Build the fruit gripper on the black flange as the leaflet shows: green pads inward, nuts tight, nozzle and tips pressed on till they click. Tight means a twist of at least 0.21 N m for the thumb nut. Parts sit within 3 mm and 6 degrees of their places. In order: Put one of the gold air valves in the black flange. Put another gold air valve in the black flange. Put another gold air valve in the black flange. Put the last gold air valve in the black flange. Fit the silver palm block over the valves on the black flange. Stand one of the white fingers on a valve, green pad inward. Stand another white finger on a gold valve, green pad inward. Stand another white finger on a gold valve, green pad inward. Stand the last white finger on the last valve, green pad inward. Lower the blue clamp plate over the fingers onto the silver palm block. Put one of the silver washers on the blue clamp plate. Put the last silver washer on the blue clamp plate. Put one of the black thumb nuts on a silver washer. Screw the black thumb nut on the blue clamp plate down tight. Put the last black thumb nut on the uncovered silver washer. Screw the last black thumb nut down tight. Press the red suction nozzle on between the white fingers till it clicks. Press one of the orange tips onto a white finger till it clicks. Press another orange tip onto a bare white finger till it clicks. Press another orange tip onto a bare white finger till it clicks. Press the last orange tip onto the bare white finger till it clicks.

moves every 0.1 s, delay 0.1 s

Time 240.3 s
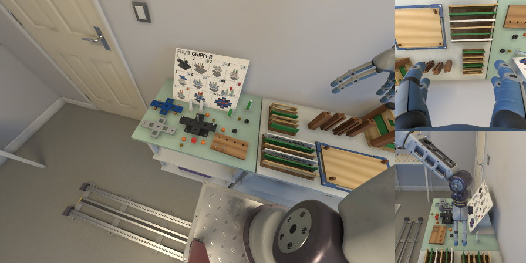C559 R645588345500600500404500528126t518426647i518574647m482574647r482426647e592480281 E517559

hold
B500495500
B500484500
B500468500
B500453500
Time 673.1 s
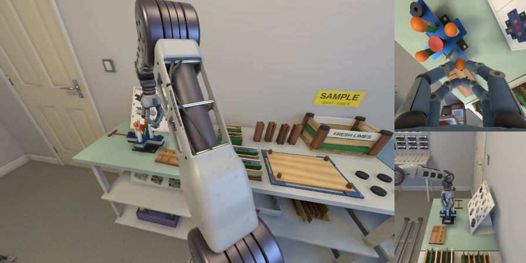C531 R443585412500600500572500569016t518484647i518516647m482506643r482495643e487496333 E448531

R492506494
hold
hold
hold
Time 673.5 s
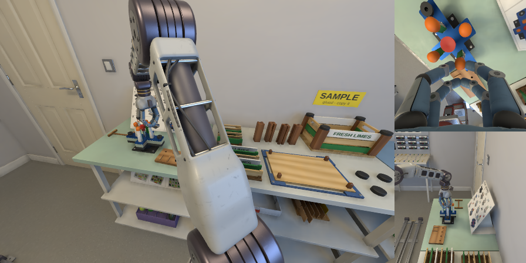C531 R440586410500600499572501569016t518484647i518516647m482506643r482495643e486495331 E448531

hold
hold
R499502502
R498503503
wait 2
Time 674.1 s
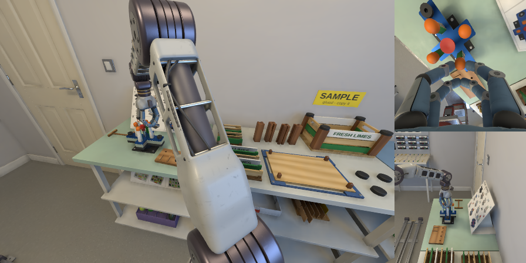C531 R440586410500600499572501569016t518484647i518516647m482506643r482495643e485496332 E448531

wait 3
R500502500
R500503500
R500504500
hold
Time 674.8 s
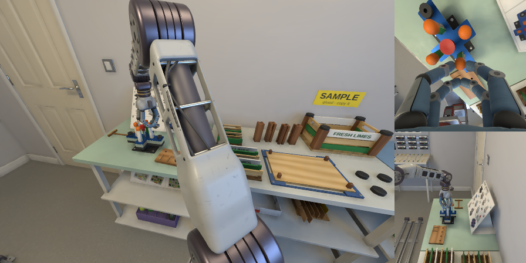C531 R440587410500600499572501569016t518484647i518516647m482506643r482495643e485496332 E448531

R500502500
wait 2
Rt500520491i500473488m500484492r500516492
R500502500t500525488i500467483m500478487r500522487
R500503500t500525487i500466482m500477486r500523486
R500504500m500477487r500522487
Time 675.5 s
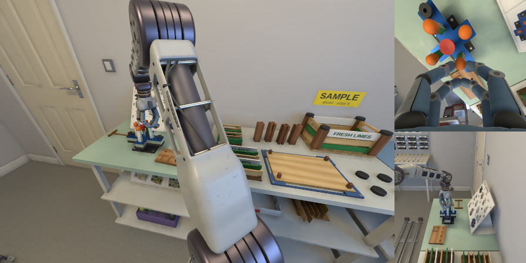C531 R440588410500600500572501569015t518485647i518516646m482506643r482495643e485496332 E448531

R500505500t500524488i500467483m500478487
R500506500
R500507500
R501508500
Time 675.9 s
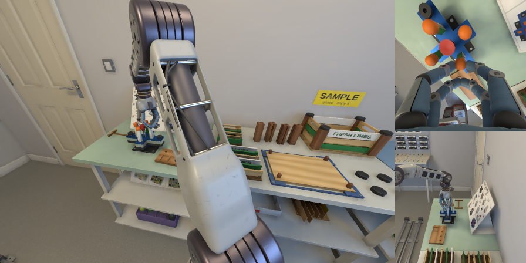C531 R439588411499600500572501569015t518485646i518516646m482506643r482496643e485496332 E448531

R501508500
R500509500
hold
hold
